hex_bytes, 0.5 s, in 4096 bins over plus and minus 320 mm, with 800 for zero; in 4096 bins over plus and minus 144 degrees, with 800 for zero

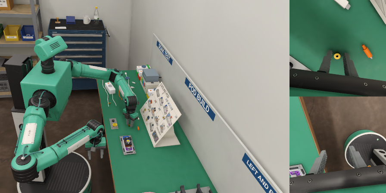R -178 1055 980, 1 100 0, -97 1 -23, 55. L -1 1151 1402, 0 100 1, 76 0 -65, 28. Base. Camera 1167, 5 54 84, 100 -10 0

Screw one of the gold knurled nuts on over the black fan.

8008008008008008007FB8018018097FC7FE7FFE3A800800800
